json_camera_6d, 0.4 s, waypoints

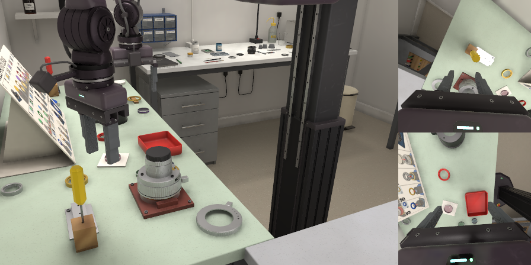R -189 -125 1020, -1 92 40, 91 -15 38, 110. L -170 32 617, -1 91 41, -76 -27 59, 51. Base. Camera 471, 1 -92 -40
{"right": {"position": [-0.189, -0.125, 1.020], "rotation": [-0.407, -0.372, 0.834, 0.913, -0.153, 0.377], "gripper": 0.110}, "left": {"position": [-0.170, 0.032, 0.617], "rotation": [-0.652, 0.306, -0.694, -0.758, -0.270, 0.593], "gripper": 0.051}, "base": [0.000, 0.000, 0.000]}

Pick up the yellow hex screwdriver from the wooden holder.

{"right": {"position": [-0.188, -0.125, 1.019], "rotation": [-0.407, -0.372, 0.834, 0.913, -0.154, 0.377], "gripper": 0.110}, "left": {"position": [-0.211, 0.034, 0.607], "rotation": [-0.688, 0.286, -0.667, -0.726, -0.284, 0.626], "gripper": 0.050}, "base": [0.000, 0.000, 0.000]}
